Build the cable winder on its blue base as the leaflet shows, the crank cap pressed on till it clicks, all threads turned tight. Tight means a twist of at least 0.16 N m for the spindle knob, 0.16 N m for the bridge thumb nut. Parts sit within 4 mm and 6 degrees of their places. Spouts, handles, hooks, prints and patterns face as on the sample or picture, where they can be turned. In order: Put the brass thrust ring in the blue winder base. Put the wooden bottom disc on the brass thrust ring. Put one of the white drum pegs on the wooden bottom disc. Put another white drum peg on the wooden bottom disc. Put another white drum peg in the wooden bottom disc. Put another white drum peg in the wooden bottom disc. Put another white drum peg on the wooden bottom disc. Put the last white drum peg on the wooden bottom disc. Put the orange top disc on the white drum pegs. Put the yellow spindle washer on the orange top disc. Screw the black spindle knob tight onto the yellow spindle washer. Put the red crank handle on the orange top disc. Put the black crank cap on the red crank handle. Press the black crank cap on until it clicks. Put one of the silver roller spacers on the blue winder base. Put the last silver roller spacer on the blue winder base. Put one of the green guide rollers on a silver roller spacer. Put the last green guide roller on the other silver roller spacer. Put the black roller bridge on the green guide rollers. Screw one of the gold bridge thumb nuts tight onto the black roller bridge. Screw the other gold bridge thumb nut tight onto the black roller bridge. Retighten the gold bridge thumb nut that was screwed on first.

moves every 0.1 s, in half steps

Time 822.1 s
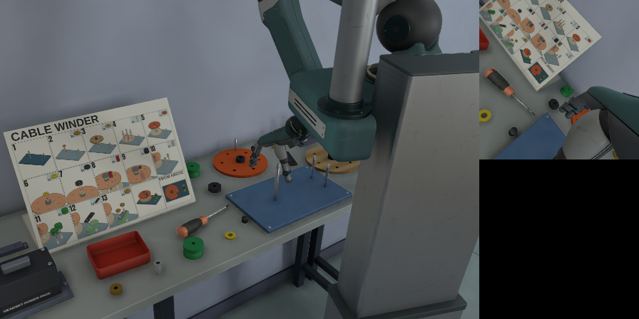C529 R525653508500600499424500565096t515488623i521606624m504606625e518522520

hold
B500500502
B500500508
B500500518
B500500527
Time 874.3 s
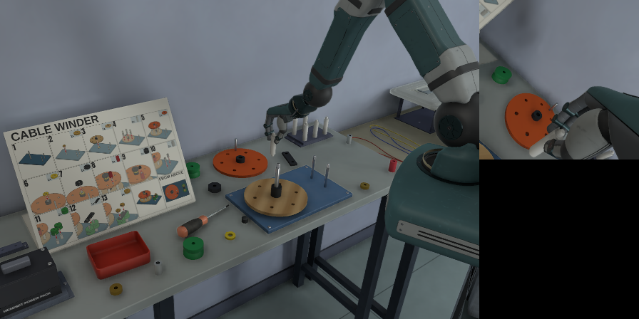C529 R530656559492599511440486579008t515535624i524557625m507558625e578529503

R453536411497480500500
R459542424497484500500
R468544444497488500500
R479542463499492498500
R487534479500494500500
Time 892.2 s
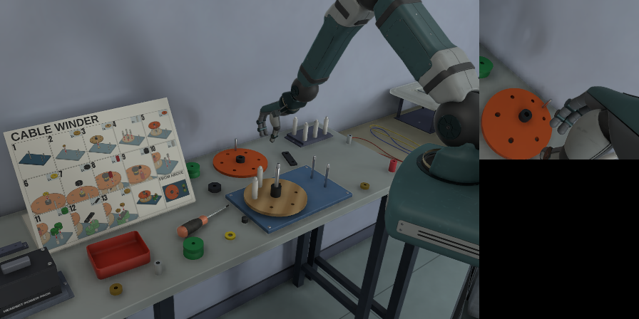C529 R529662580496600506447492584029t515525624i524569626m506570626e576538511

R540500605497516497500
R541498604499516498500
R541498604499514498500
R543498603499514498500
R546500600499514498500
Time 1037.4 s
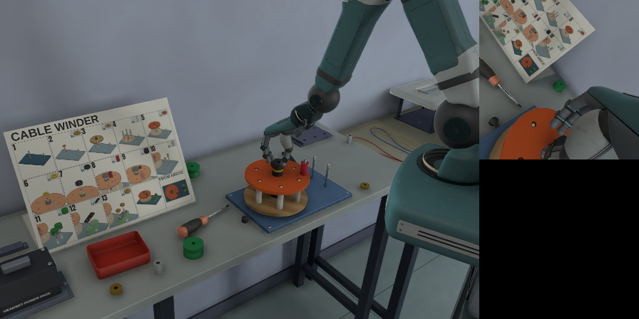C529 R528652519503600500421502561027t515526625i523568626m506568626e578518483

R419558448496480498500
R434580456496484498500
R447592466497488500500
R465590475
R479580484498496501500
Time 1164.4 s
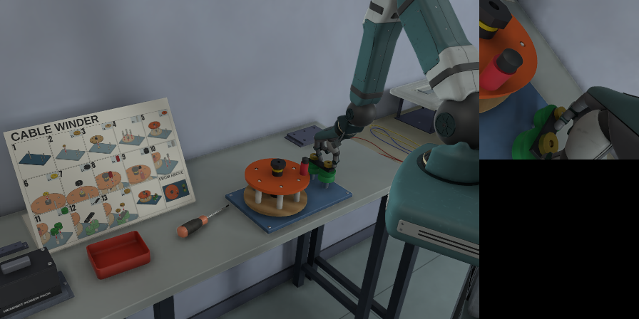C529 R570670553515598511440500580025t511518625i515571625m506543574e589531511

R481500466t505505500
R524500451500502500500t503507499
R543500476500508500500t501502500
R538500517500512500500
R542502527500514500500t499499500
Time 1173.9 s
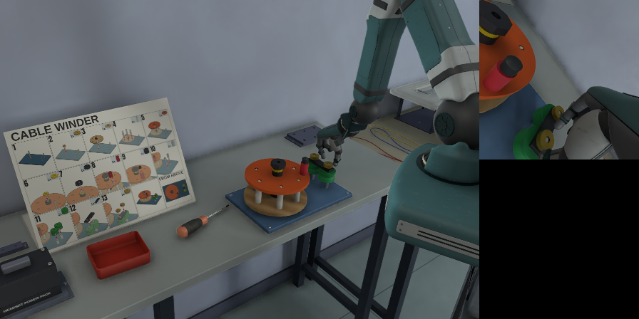C529 R573666551515598511442500581020t515522624i515572626m506543574e592527508

R500484500
hold
hold
hold
hold
Rt500499500i500502500m500500501
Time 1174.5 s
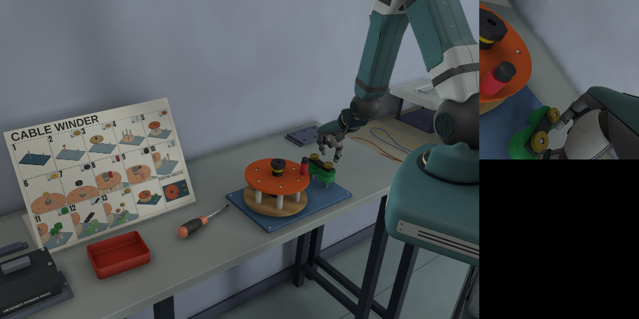C529 R573664551515598511442500581020t515522624i515572626m506543574e592525506

Rt500492501i501510501m499501511
Rt500480501i503522501m498512532
Rt500472500i507528500m498542547
Rt500474497i504522498m500554538
Rt500484497i506513497m502549517
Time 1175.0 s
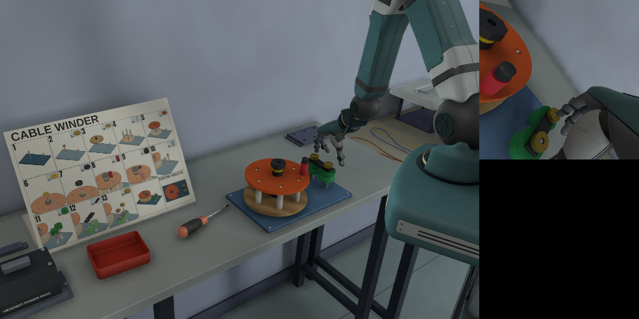C529 R573664551515598511442500581079t515495625i521601626m504578623e592525506

Rm502528502
hold
Ri501503499
Rt500510502i500496500m500493500
R500502500503496497500t500517501i500490500m500488500
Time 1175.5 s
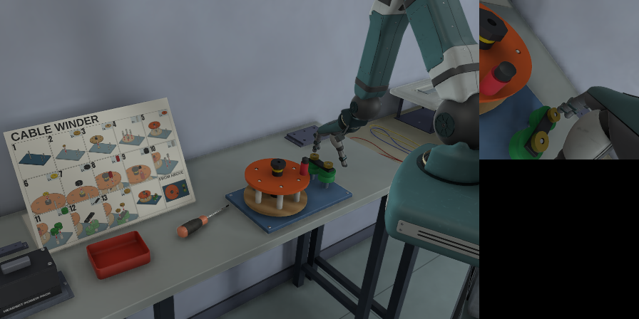C529 R573664551515598511442500581096t515490623i524601626m506604625e592525506

R500504497503490495500m500488500
R499508496506486492500t500511500i500495498m501488500
R500512497508484491500t500513500i500493499m501488500
R499510498506486492500t500514500i500489500m500488500
R499508498505490493500t500512500i500488500m500488500
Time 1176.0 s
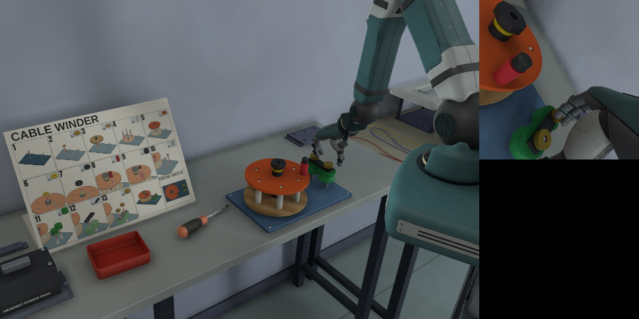C529 R573666551520596518433500574056t515513624i524586625m507584625e591527508

R500504500505494496500t500508500i500488500m500488500
R500502500t500502500i500494500m500495500
R500500500500498500500t500502500i500495500m500496500
hold
R500500500500500500500t501515497i499492499m500492498
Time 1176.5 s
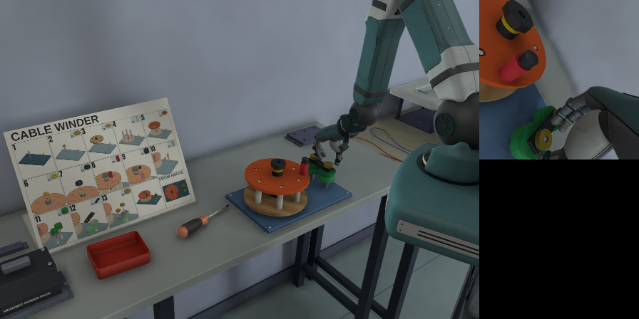C529 R573666551521596521430500572038t515520624i524574625m507573625e590528509

Rt500505499i500497499m500497499
Rt501515496i500492498m500493498
Rt499493501i501502500m500504501
R500508500
R499522498
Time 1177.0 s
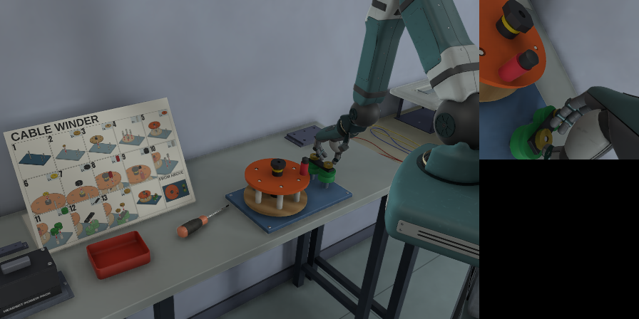C529 R573667551521596521430500572029t515526623i524570625m507571625e590529509

R500526500i500502501
R500518500
R500508500
hold
hold
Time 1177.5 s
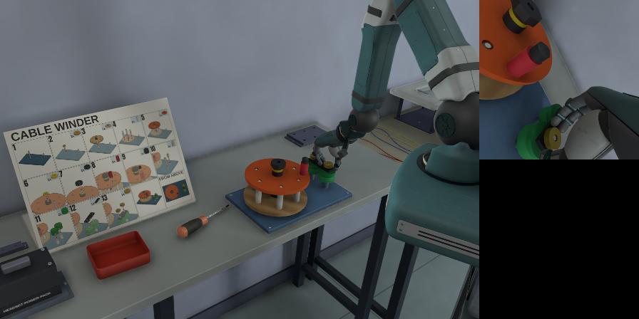C529 R573671551521596521430499572035t515522624i524572625m507572625e589532512

Rt501505500i500495500m500496500
hold
Ri500495500m500496500
Rt500503500i500494499m500496500
Rt500503501i500494500m500496501
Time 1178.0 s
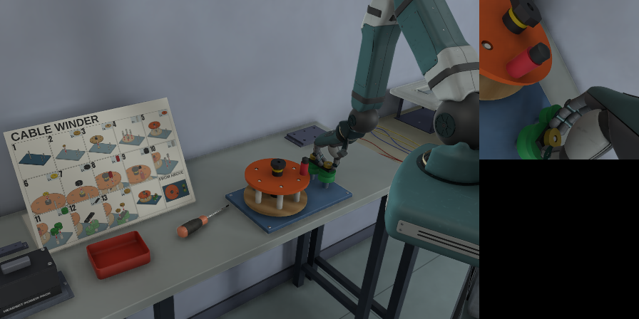C529 R572671551521596521430499572025t515527624i524566625m507567625e589532512

Rt500503500i500495500m500496500
Rt500498500i500495500m500501500
R503504500
Rt501513497i499494498m499493498
Rt502526492i498488496m499486495
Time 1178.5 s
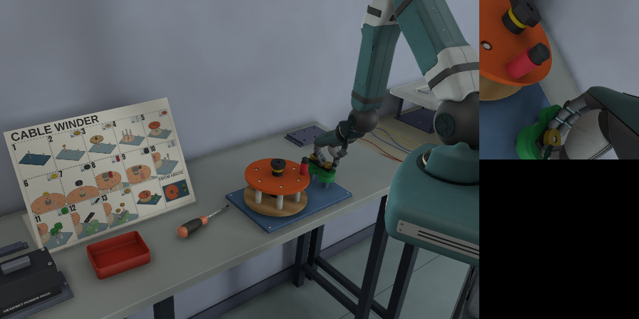C529 R572671551520596521430499572021t516528624i524563625m506565625e589532512

Rt503534487i497483494m499483493
hold
hold
Ri497484494m500484493
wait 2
R504502502494510505500
R505502503489520512500
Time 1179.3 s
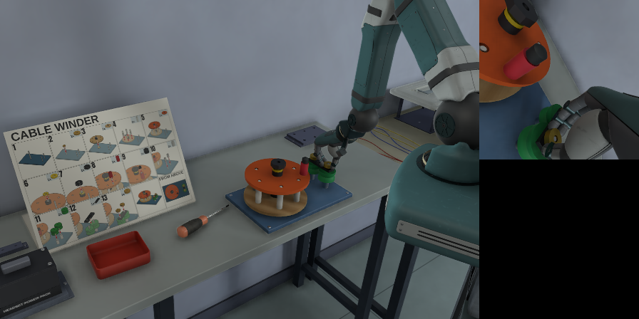C529 R572671551519597517434499575018t515530624i524562625m507565625e589532512

R505502503486526515500
R505502503486530517500
R507502505487532519500
R508502503487532519500
R508502503490532519500
